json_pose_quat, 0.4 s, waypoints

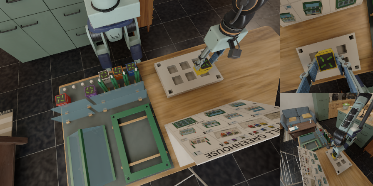R 513 322 182, 0 -1 -100, 0 -100 1, 50. Base. Camera 749 -22 673, -37 7 -93, 30 95 -4
{"arm": {"position": [0.513, 0.322, 0.182], "rotation": [0.003, 1.000, 0.000, -0.001], "gripper": 0.050}, "base": [0.000, 0.000, 0.000]}

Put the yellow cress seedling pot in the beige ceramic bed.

{"arm": {"position": [0.493, 0.389, 0.132], "rotation": [0.000, 1.000, 0.000, 0.000], "gripper": 0.040}}
